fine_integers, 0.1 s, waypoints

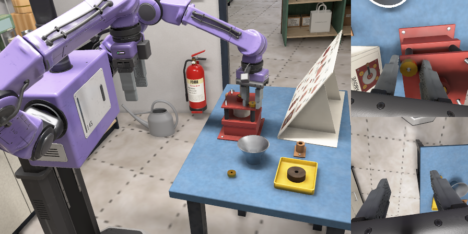R 340 -152 368, 0 0 -100, 0 100 0, 66. L 599 201 139, 0 0 -100, -92 39 0, 36. Base. Camera 634 -855 710, -24 83 -50, 97 22 -11
33985,-15199,36792,16,31394,-43,6579,59870,20130,13933,-17310,26186,48,3596,0,0,0

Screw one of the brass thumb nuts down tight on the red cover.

33992,-15139,36813,-45,31367,-43,6579,59867,20072,14003,-13204,28475,44,261,-2,-4,-4
